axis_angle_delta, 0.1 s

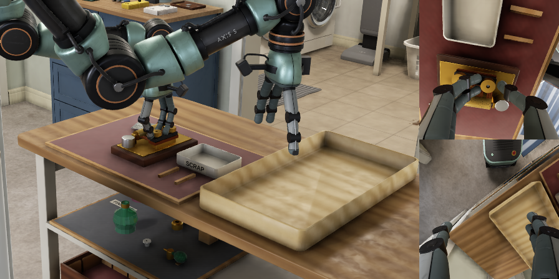R 564 -184 257, 0 1 -100, 0 100 1, 126, tips 0 -75 146, 12 74 147, -12 74 147. L 445 299 80, 0 1 -100, -76 -65 0, 27, tips 0 23 146, 12 -21 147, -12 -22 147. Base. Camera 124 -1253 693, 26 89 -37, 96 -27 4

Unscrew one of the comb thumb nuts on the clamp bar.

right position: 0.0 0.0 0.0
left position: -0.1 0.0 0.0; rotation: -0.01 0.01 -1.00 28.1; gripper: 2.8; thumb: 0.0 0.0 0.0; index: 0.0 -0.1 0.0; middle: 0.0 0.0 0.0
base: 0.0 0.0 0.0
